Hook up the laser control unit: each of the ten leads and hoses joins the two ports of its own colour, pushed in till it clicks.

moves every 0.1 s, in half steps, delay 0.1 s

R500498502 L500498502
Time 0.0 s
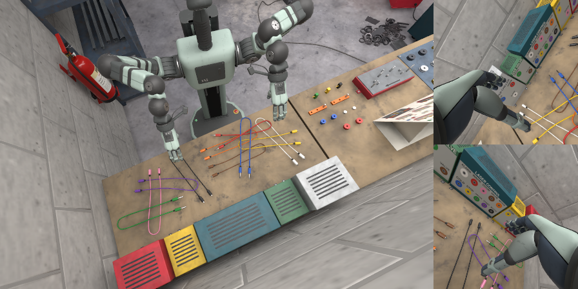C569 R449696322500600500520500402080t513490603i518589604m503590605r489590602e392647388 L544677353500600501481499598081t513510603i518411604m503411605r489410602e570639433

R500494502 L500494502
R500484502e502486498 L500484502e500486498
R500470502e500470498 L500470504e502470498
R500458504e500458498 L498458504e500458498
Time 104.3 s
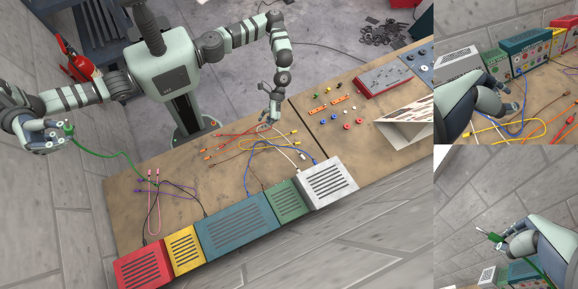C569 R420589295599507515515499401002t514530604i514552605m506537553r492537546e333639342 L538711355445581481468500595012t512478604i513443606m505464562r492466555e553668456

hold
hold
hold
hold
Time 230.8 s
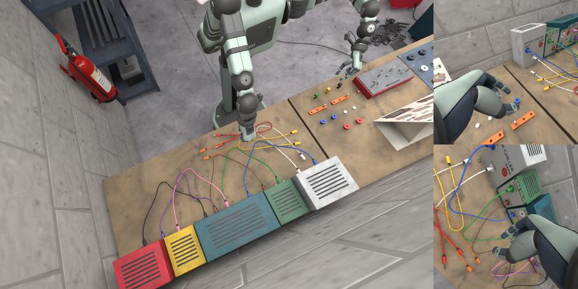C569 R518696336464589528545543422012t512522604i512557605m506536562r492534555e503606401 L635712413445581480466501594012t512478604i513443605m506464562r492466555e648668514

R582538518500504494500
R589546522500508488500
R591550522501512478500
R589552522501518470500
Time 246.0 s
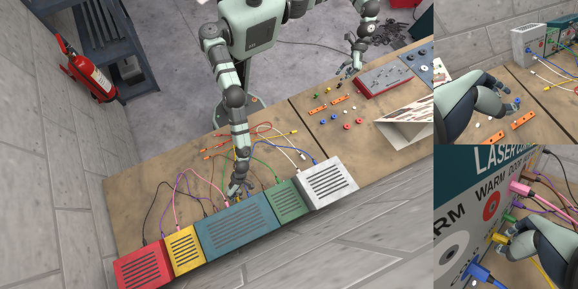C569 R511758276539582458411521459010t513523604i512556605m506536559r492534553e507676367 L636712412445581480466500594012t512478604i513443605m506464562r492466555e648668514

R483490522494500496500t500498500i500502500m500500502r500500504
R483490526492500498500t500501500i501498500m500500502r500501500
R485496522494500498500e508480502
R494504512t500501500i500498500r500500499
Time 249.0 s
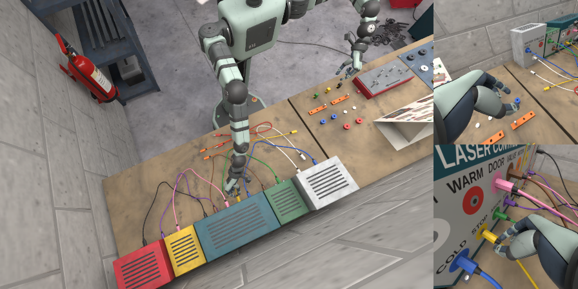C569 R508757281541579454412521458002t513528604i514549606m506537562r492534556e508668367 L635712412445581480466500594012t512478604i513443605m506464562r492466555e648669514

R498498500t499504500i500494500
R498498498t500501500
R500500494t501507498i501492497r500500499
R500500490t502516494i503484493m500500497r500500497
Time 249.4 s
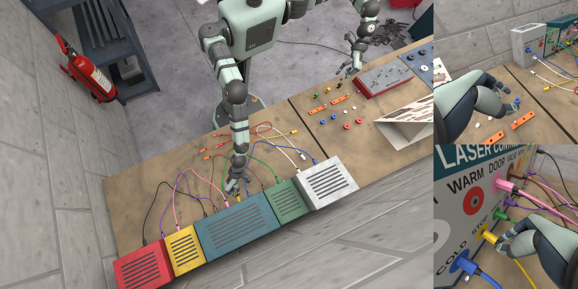C569 R508758281540579454412521458000t512529605i513546606m506537562r492534556e508669367 L635712413445581480466501594012t512478604i513443605m506464562r492466555e648669514

R504498486t503526490i505476488
R508494486t504525489i505476488
R514492484m500500497r500500498
R518490480498500498500t505523490r500500498
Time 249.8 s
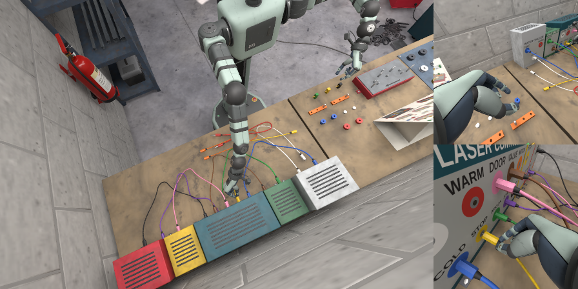C569 R508758280540580454411521459000t510532604i513546606m506537559r492534553e508671367 L635711413445581480466501594012t512478604i513443605m506464562r492466555e648669514

R525490479m500500497r500500498
R527488477
R531486475m500500497r500500498
R529490477
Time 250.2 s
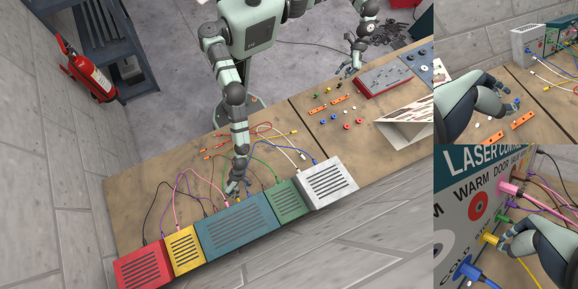C569 R508757278539580454410521461000t510533604i513547606m506537556r492534550e508673367 L635711413445581480466501594012t512478604i513443605m506464562r492466555e648668514

R529492477
Rm500501498r500501498
hold
hold
R525494479t505519492i504477489
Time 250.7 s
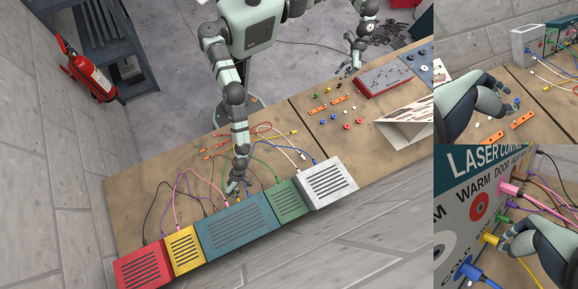C569 R509757278538580455410521461000t509533604i513547606m506538553r492535548e508674367 L635711413445581480466501594012t512478604i513443605m506464562r492466555e648668514

R522494481496496498500t504507497i502490495m500499504r500499503
R516496484t503494500i500504499m500499508r500499505
R510496490498498498500t503489501i499509499m500499505
R504498496t503488501i499509499m500500503r500500505
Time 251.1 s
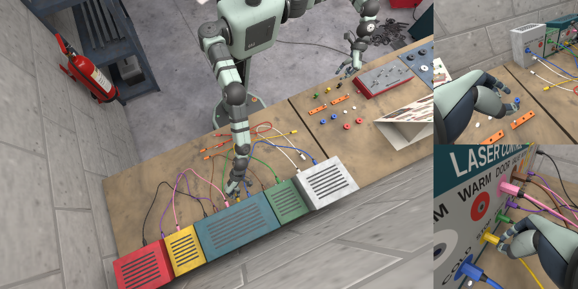C569 R509756278538580454410521461003t511529604i513553606m506537559r492534552e508673367 L635712413445581480466501594012t512478604i513443605m506464562r492466555e648668514

R496500504500500500500t502490501i500506499m500500502
R486492514t500497500
R486476520500496500500i500501500
R489464526498486500500i500499501m499500502
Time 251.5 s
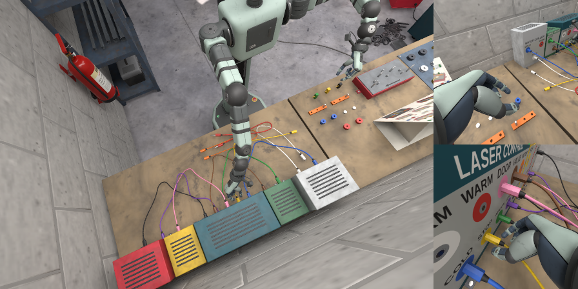C569 R508755279539580455411521460014t513521604i513559605m506537561r492534555e508668367 L636712412445581480466500594012t512478604i513443605m506464562r492466555e648669515

R493454530498474504500t500501500i500498501
R505448540496458506500
R517448552494444506500e506422516
R532452567492436508500
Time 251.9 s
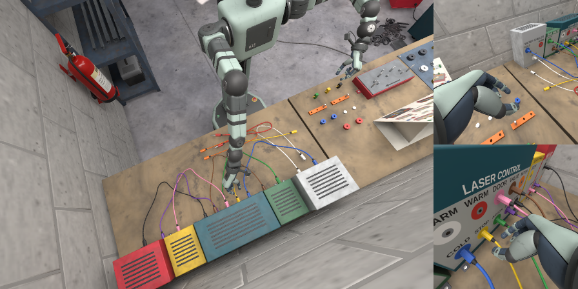C569 R509745288548581465426515435012t513522604i513557606m505536562r492534555e508651369 L635712412445581480466500594012t512478604i513443605m506464562r492466555e648668514

R544460575492434508500
R556470579492434506500
R566482584492436504500
R574492584490438504500
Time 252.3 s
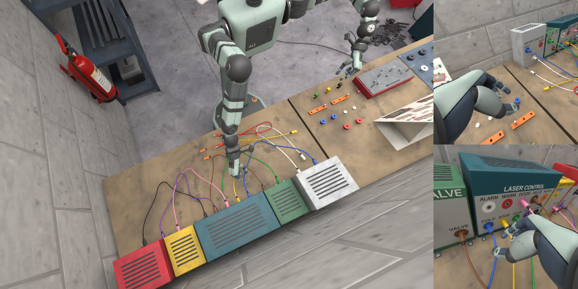C569 R522738306556582485465507407012t513522604i513557606m505536562r492534555e511641374 L635712413445581480466501594012t512478604i513443605m506464562r492466555e648668514

R576498582490442502500
R578504582492446500500e528510509
R578510582492448500500
R580514582492454500500
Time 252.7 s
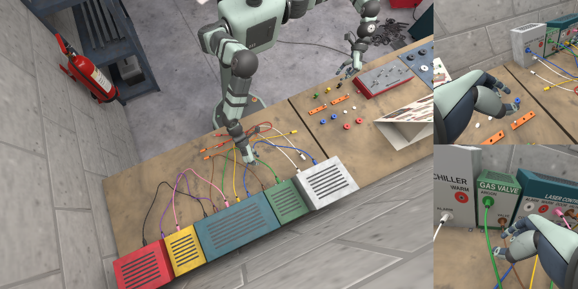C569 R539739324557582503505500400012t513522604i513557606m505536562r492534555e518641377 L635712413445581480466500594012t512478604i513443605m506464562r492466555e648668514

R580516578494462498500
R578522578496472498500e528512513
R578526580498480500500e516504508
R580530580e510502506
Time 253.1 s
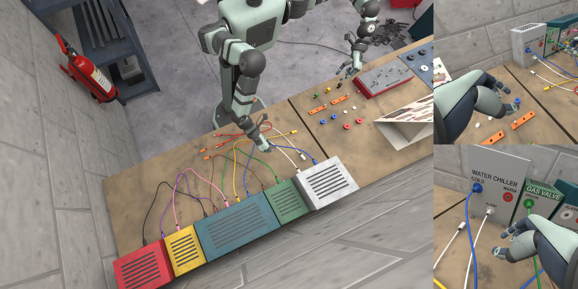C569 R557744342556582513528496404012t513522604i513557606m505536562r492534555e523643379 L636712413445581480466500594012t512478604i513443605m506464562r492466555e648668514

R578532576500496498500e510508502
R574536572e510520498
R570540568e506532492
R563544560500500500500e510544492
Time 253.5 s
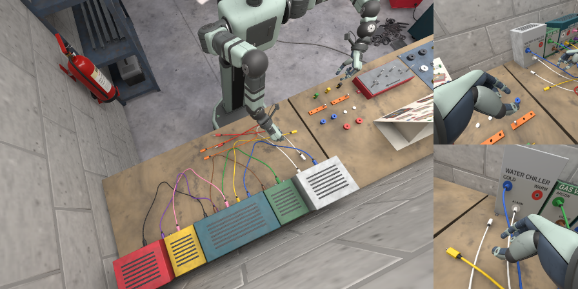C569 R574752358556582514529496404012t513522604i513557606m505536562r492534555e525647379 L635712413445581480466500594012t512478604i513443605m506464562r492466555e648668514

R551544549e518548498
R539542539e510550494
R525536529e500548490
R514526514e500532494
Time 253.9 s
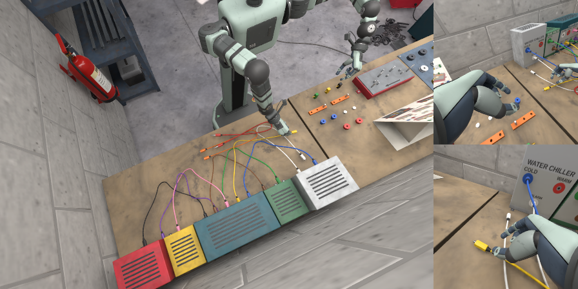C569 R583761366556582513529496404012t513522604i513557606m505536562r492534555e527657378 L636712413445581480466500594012t512478604i513443605m506464562r492466555e648668514

R506518508e502520498
R500508504
hold
hold
